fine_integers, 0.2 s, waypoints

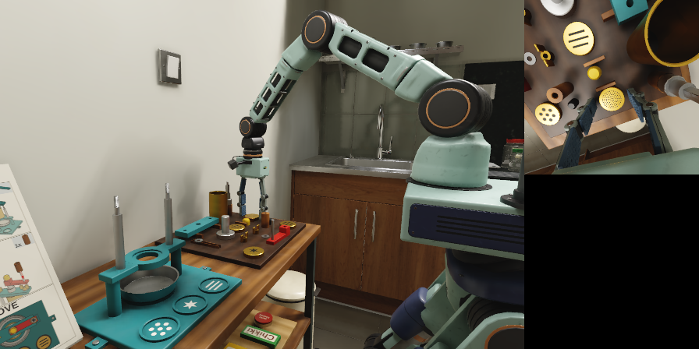R 570 -170 38, 0 0 -100, 99 -10 0, 67. Base. Camera 78 727 339, 45 -88 -17, -89 -46 1
57026,-16986,3826,23337,21010,25,6652,0,0,0

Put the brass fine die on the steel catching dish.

57018,-16994,3851,23452,20936,105,1542,-8,-15,0
